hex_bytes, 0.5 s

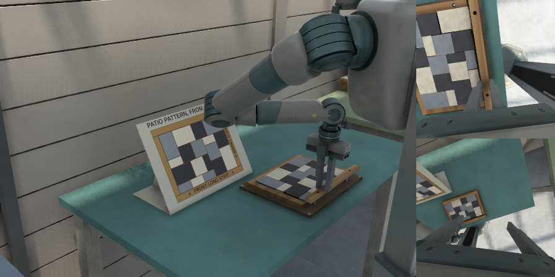R 497 270 1554, 0 100 0, 94 0 35, 128. L 383 684 1279, 1 100 0, 73 -1 -68, 21. Base. Camera 1628, 0 38 93, 100 -1 0

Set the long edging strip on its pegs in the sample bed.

8008008008008008000007EC79B876817800802FFF800800800
